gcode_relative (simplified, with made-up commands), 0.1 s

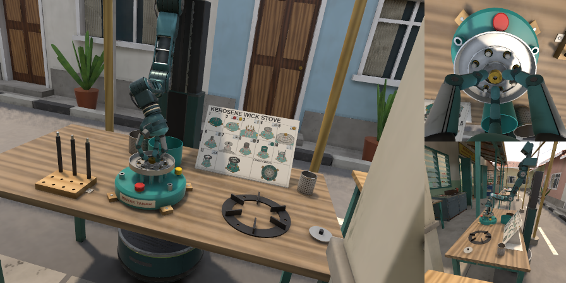R 471 163 146, 0 -1 -100, -30 -95 1, 31, tips 0 -24 152, 21 12 152, -20 12 152. Base. Camera 1309 621 595, -89 -26 -36, -32 94 12

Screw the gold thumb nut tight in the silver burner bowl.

G91 G1 X0.0 Y0.0 Z-2.8 A0.0 B-0.1 C12.0 S25.2
M100 (thumb) 0.0 3.4 0.5
M100 (index) -2.6 -1.3 0.4
M100 (middle) 2.5 -1.2 0.5
